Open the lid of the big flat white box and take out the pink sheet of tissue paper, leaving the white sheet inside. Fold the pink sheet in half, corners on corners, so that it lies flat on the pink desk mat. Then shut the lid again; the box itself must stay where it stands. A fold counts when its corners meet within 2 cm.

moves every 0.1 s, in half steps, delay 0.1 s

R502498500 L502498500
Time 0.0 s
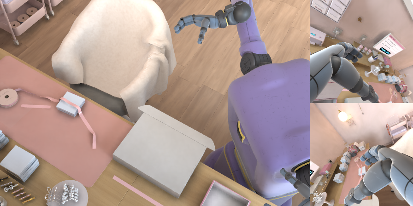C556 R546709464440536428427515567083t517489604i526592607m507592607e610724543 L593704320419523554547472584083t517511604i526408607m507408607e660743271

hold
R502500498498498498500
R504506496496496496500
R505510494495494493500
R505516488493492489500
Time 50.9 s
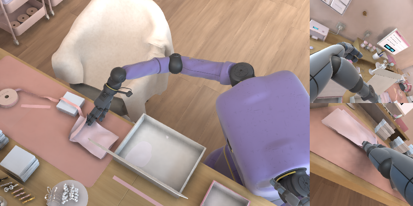C556 R463822448492599491433488427027t551588563i526630584m507630584e547793501 L593722320419523553547472584083t517511604i526408607m507408607e644762269

R476498516500504500500
R485498512
R493496507
hold
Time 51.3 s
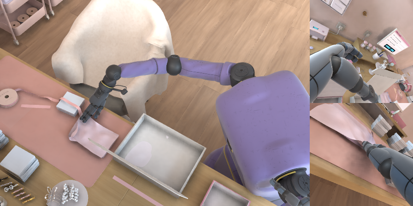C556 R459822450492599491432488428027t551588563i526630584m507630584e545792498 L593722320419523553547472584083t517511604i526408607m507408607e644762269

hold
hold
R502498500500502500500
hold
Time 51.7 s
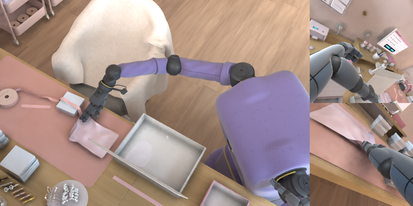C556 R459822450492599491431488428027t551588563i526630584m507630584e545792498 L593722320419523553547472584083t517511604i526408607m507408607e644762269

hold
hold
hold
hold
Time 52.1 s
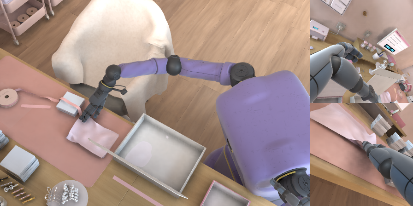C556 R459822450492599491431488428027t551588563i526630584m507630584e545792498 L593722320419523553547472584083t517511604i526408607m507408607e644762269

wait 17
R502494500
R505488494500504502500
R506480485500510502500
R506478466498518502500
R504478446498524502500
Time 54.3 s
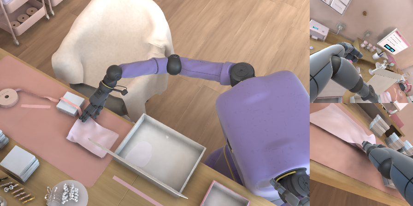C556 R459820448491599491427487432027t551588563i526630584m507630584e545792498 L593722320419523553547472584083t517511604i526408607m507408607e644762269

R504482428500526502500
R504486422500526502500e483490456
R502494426500524500500e485490452
R499502438500520500500
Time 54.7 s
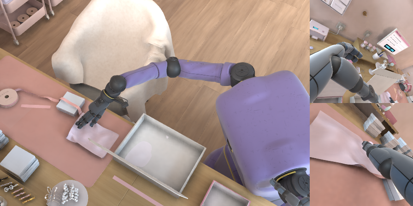C556 R459817432488599493416486448027t551588563i526630584m507630584e542790490 L593722320419523553547472584083t517511604i526408607m507408607e644762269

R495512453500514500500
R489520471498510500500
R485520486498508500500
R482514498500506502500
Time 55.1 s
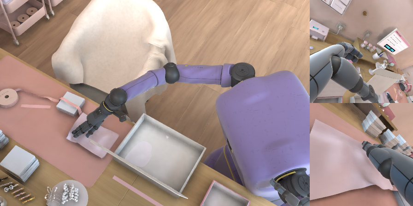C556 R457821423488599494411487457027t551588563i526630584m507630584e541791482 L593722320419523553547472584083t517511604i526408607m507408607e644762269

R479506506500504502500
R479502512500504500500
R478502514
R481502512500502500500
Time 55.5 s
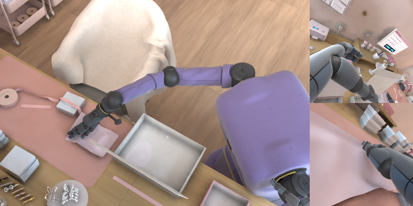C556 R452823425488599495409486460027t551588563i526630584m507630584e540790478 L593722320418523553547472584083t517511604i526408607m507408607e644762269

R487500509
R495500506
hold
hold
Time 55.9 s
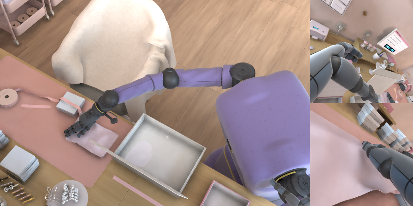C556 R449823426488599495409486460027t551588563i526630584m507630584e540789476 L593722320418523553547472584083t517511604i526408607m507408607e644762269

hold
hold
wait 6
R506490505
R508480505
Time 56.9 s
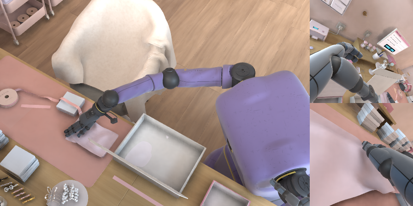C556 R449824426488599495409486461027t551588563i526630584m507630584e540789477 L593722320419523553547472584083t517511604i526408607m507408607e644762269

R509466507
R513454511
R524444525500502498500
R534436536
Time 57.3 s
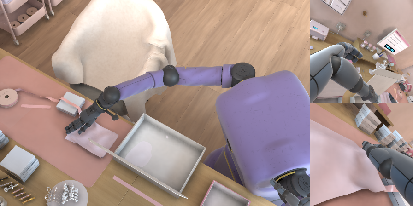C556 R451816428488599495409487461027t551588563i526630584m507630584e540787482 L593722320419523553547472584083t517511604i526408607m507408607e644762269

R541430547502500496500
R547430553503500494500
R548430555503502494500e512470556
R546430557503502494500
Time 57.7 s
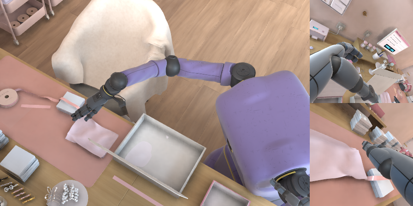C556 R460802438490599496408490461027t551588563i526630584m507630584e543782495 L593722320419523553547472584083t517511604i526408607m507408607e644762269

R546430555503500494500
R543436549503500494500
R532450538
R522468524
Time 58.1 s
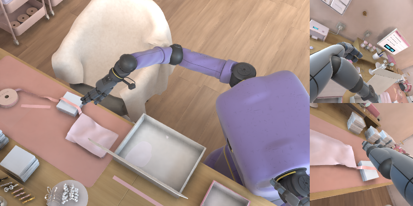C556 R470788449494600498408494462027t551588563i526630584m507630584e546777504 L593722320419523553547472584083t517511604i526408607m507408607e644762269

R511484511500500498500
hold
hold
hold
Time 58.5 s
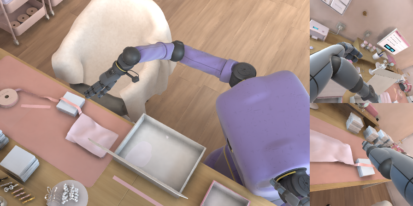C556 R472785451495600498408495462027t551588563i526630584m507630584e546776505 L593722320419523553547472584083t517511604i526408607m507408607e644762269

hold
hold
hold
R500498500
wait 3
R495514491
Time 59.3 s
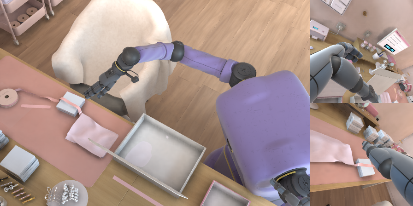C556 R471785451495600498408495462027t551588563i526630584m507630584e546776505 L593722320419523553547472584083t517511604i526408607m507408607e644762269

R486532480498496502500
R477552469498494504500
R470566463497494506500
R466572458497492508500
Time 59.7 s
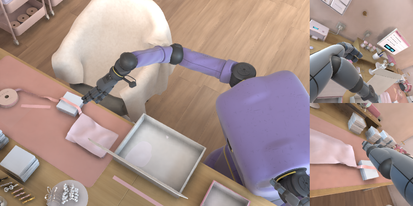C556 R467794446493600497409493459027t551588563i526630584m507630584e545781501 L593722320418523553547472584083t517511604i526408607m507408607e644762269

R466572458497492508500
R470570461497492506500
R472568463497494506500
R479556472498496504500e494518465
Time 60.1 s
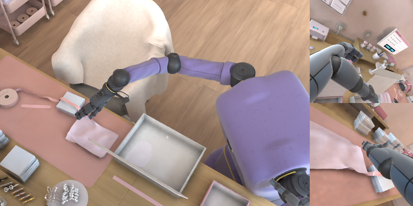C556 R459811437489599494412488454027t551588563i526630584m507630584e543789492 L593722320419523553547472584083t517511604i526408607m507408607e644762269

R486544480
R490534485
R491532487
R493518489
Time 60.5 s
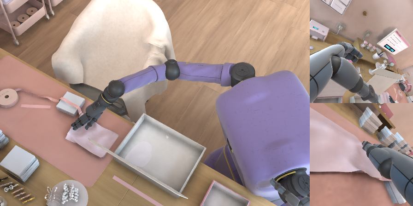C556 R455821432488599494413487453027t551588563i526630584m507630584e542791487 L593722320419523553547472584083t517511604i526408607m507408607e644762269

R493506489
R491500487
R491500487
R493498487
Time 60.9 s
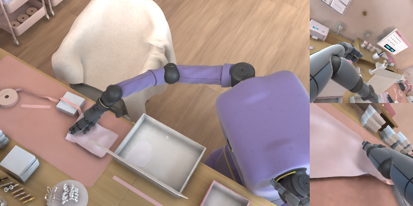C556 R453823430488599494413487453027t551588563i526630584m507630584e541791483 L593722320418523553547472584083t517511604i526408607m507408607e644762269

R493498489
R495498491
R497498494
hold
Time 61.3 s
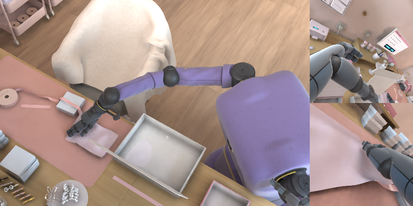C556 R451823427488599494413487453027t551588563i526630584m507630584e540790479 L593722320419523553547472584083t517511604i526408607m507408607e644762269

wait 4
R504496502
hold
hold
hold
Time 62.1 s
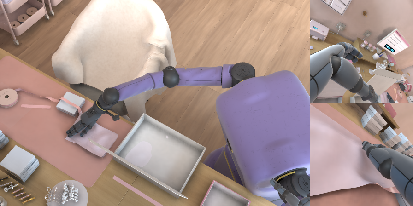C556 R451823427488599494413486453027t551588563i526630584m507630584e540790479 L593722320419523553547472584083t517511604i526408607m507408607e644762269

hold
hold
hold
hold
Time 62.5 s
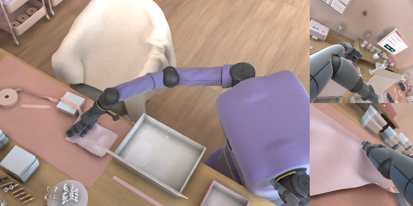C556 R451823427488599494413486453027t551588563i526630584m507630584e540790479 L593722320419523553547472584083t517511604i526408607m507408607e644762269

hold
hold
hold
hold
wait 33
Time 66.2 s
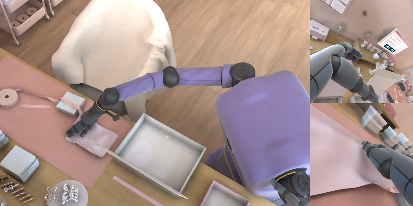C556 R451823427488599494413486453027t551588563i526630584m507630584e540790479 L593722320419523553547472584083t517511604i526408607m507408607e644762269

hold
hold
hold
hold
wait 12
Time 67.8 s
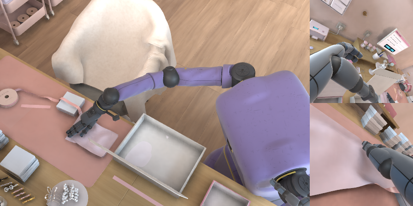C556 R451823427488599494413486453027t551588563i526630584m507630584e540790479 L593722320419523553547472584083t517511604i526408607m507408607e644762269

hold
hold
hold
hold
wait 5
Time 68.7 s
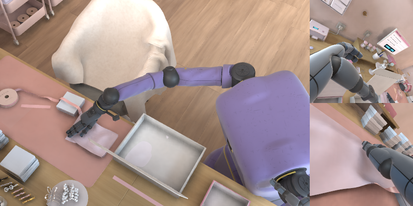C556 R451823427488599494413486453027t551588563i526630584m507630584e540790479 L593722320419523553547472584083t517511604i526408607m507408607e644762269

hold
hold
hold
hold
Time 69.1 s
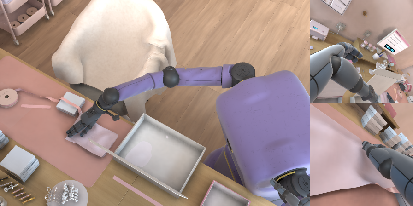C556 R451823427488599494413486453027t551588563i526630584m507630584e540790479 L593722320419523553547472584083t517511604i526408607m507408607e644762269

hold
hold
hold
hold
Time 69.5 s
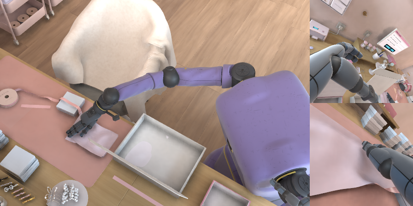C556 R451823427488599494413486453027t551588563i526630584m507630584e540790479 L593722320419523553547472584083t517511604i526408607m507408607e644762269

hold
R504490502
R504482502
R505470507
R511462511500500502500
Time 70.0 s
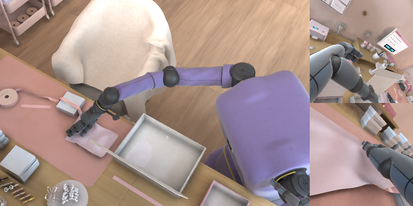C556 R451821427488599494413486453027t551588563i526630584m507630584e540789480 L593722320419523553547472584083t517511604i526408607m507408607e644762269

R519462528500502502500
R527466549498506504500
R537474568497508506500
R542480579497508506500
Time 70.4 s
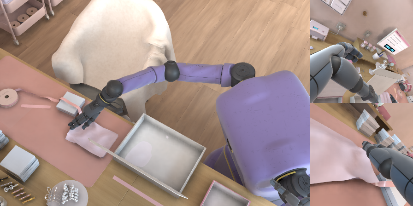C556 R455814435485599493412484456027t551588563i526630584m507630584e543790494 L593722320419523553547472584083t517511604i526408607m507408607e644762269

R539492585495508506500e535506588
R533502584495506506500
R528512581497506506500
R522516577497506508500
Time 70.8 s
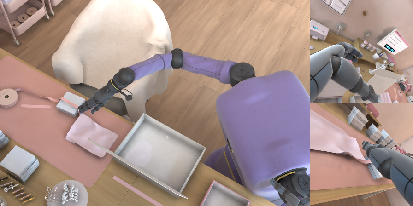C556 R463813453480598492410478461027t551588563i526630584m507630584e553791512 L593722320419523553547472584083t517511604i526408607m507408607e644762269

R516514558497504506500
R510508537498504504500
R506504517
hold
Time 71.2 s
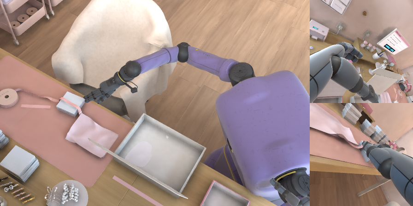C556 R466816464476597491410474465027t551588563i526630584m507630584e558792519 L593722320419523553547472584083t517511604i526408607m507408607e644762269

hold
hold
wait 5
R496494483500496498500
R492492465502494496500
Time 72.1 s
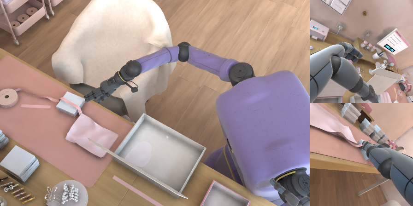C556 R466817464476597491410474465027t551588563i526630584m507630584e557792518 L593722320419523553547472584083t517511604i526408607m507408607e644762269

R486490444503492494500
R481486432503488492500
R481488428503486492500
R483494434505488492500
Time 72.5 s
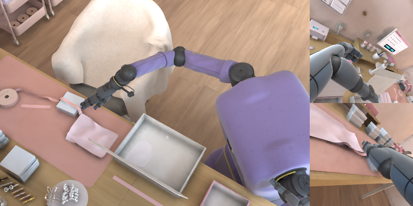C556 R462815451482598491412480457027t551588563i526630584m507630584e549792506 L593722320418523553547472584083t517511604i526408607m507408607e644762269

R486508446505490494500
R490520463502490496500
R494526477502492496500
R497524486
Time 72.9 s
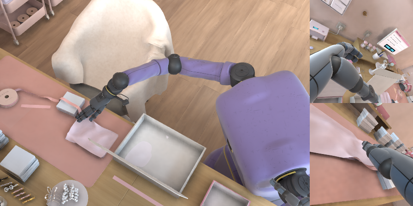C556 R459818441487599493415485450027t551588563i526630584m507630584e545792496 L593722320419523553547472584083t517511604i526408607m507408607e644762269

R499520492500498500500
R500518498
R502514500
R502508500
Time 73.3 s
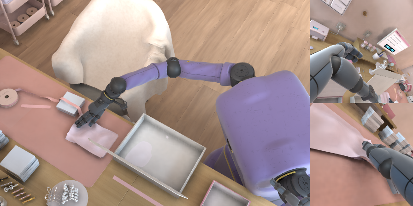C556 R458823439488599493415486449027t551588563i526630584m507630584e545794495 L593722320418523553547472584083t517511604i526408607m507408607e644762269

R502502500
hold
hold
hold
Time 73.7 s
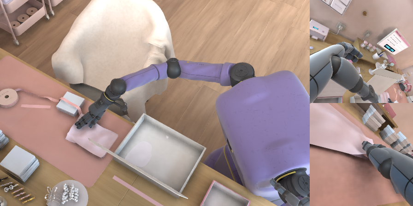C556 R458824439488599493415486449027t551588563i526630584m507630584e545794495 L593722320419523553547472584083t517511604i526408607m507408607e644762269

hold
hold
R504496502
hold
R502496502
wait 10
R502498500
R502500500
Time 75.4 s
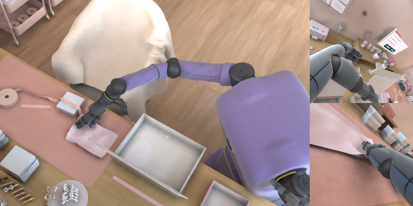C556 R458824439488599493415486449027t551588563i526630584m507630584e545794495 L593722320419523553547472584083t517511604i526408607m507408607e644762269

R500500498
R496498496
R495496493
R495496491
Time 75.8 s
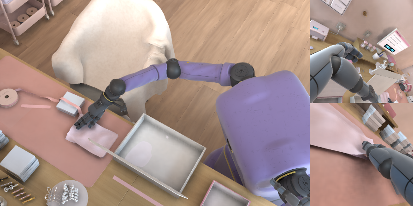C556 R457824438488599493415486449027t551588563i526630584m507630584e544794493 L593722320419523553547472584083t517511604i526408607m507408607e644762269

R495498493
R495498493
R495498493
R496496496500500500500
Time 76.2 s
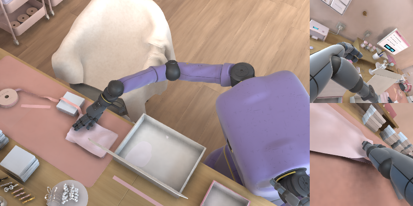C556 R455824436488599493415486449027t551588563i526630584m507630584e543793490 L593722320419523553547472584083t517511604i526408607m507408607e644762269

R498496498
hold
hold
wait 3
R504500502
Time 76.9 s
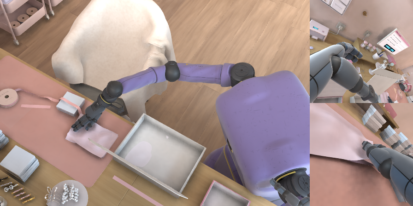C556 R455824436488599493415486449027t551588563i526630584m507630584e543793489 L593722320419523553547472584083t517511604i526408607m507408607e644762269

R504502502
R502502500
hold
Ri500499501m500499501
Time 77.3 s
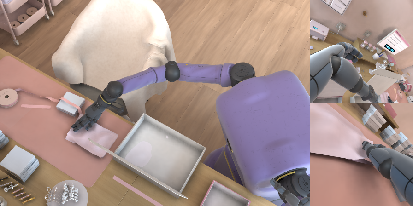C556 R455825436487599493415486449027t551588563i526631584m507631584e543793490 L593722320419523553547472584083t517511604i526408607m507408607e644762269

hold
Ri500499500m500499500
Ri500499501m500499501
hold
Ri500498502
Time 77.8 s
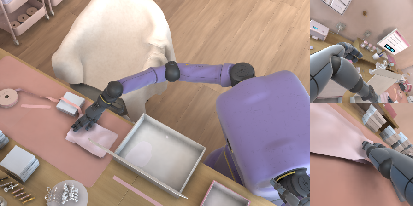C556 R455825436487599493415486449027t551588563i526630583m507630583e543794490 L593722320419523553547472584083t517511604i526408607m507408607e644762269

Rm500498502
Rm500498502
Ri500498502m500498503
Ri500498503
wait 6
Rm500498502
hold
Ri500498502
hold
hold
Rm500498503
Ri500498503
hold
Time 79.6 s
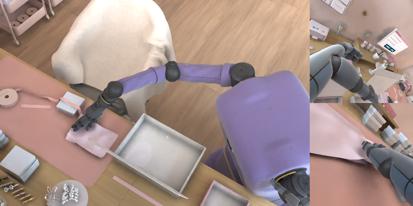C556 R455825436487599493415485449026t551588563i526630585m507630585e543793490 L593722320419523553547472584083t517511604i526408607m507408607e644762269

hold
Ri500498502
Ri500499501m500499501
hold
Ri500498501m500498501
hold
Rm500498502
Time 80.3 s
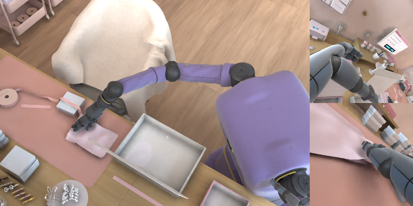C556 R455825436487599493415485449026t551588563i526630584m507630584e543794490 L593722320419523553547472584083t517511604i526408607m507408607e644762269

hold
Ri500497503m500498503
hold
Ri500498503
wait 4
R502500500
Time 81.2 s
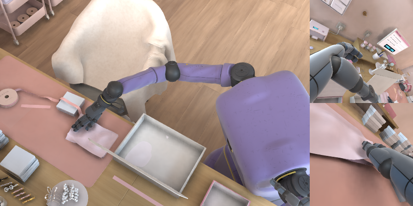C556 R455825436487599492415485449026t551588563i526629585m507629585e543793490 L593722320419523553547472584083t517511604i526408607m507408607e644762269

R498500498
R497500494m500499502
R495502493
R495502493i500499501
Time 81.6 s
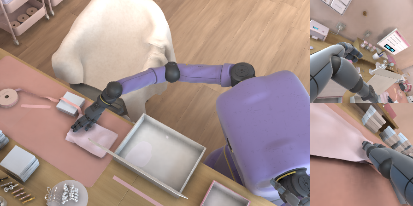C556 R454825435487599492415485449026t551588563i526629585m507629585e542793488 L593722320419523553547472584083t517511604i526408607m507408607e644762269

R495502493
R497502494m500499501
R499500494i500499501
hold
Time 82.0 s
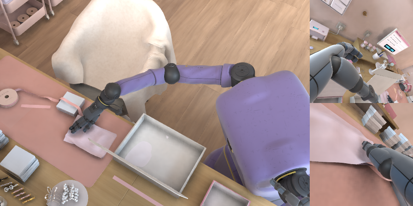C556 R452825433487599492415485449026t551588563i526629585m507629585e542793485 L593722320419523553547472584083t517511604i526408607m507408607e644762269

hold
R502500500m500499501
hold
hold
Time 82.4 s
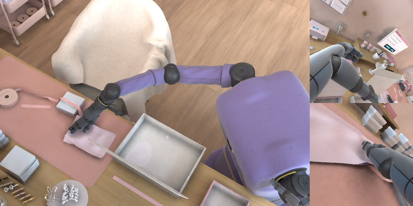C556 R452825433487599492415485449026t551588563i526630585m507630585e542792485 L593722320419523553547472584083t517511604i526408607m507408607e644762269

Ri500499501
Rm500499501
hold
Rm500499501
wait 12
Ri500498501
hold
hold
hold
hold
hold
hold
hold
hold
Ri500498502
hold
hold
Rm500499502
hold
hold
hold
hold
hold
hold
hold
hold
hold
hold
R504494502
R504484502
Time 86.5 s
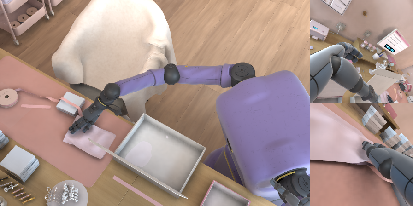C556 R452825433487599493415485449026t551588563i526630585m507630585e542792485 L593722320419523553547472584083t517511604i526408607m507408607e644762269

R504466504e494478497
R505452509500502500500i499500500m500500499
R517450526498504502500i500501499m500501499
R527458549498508504500
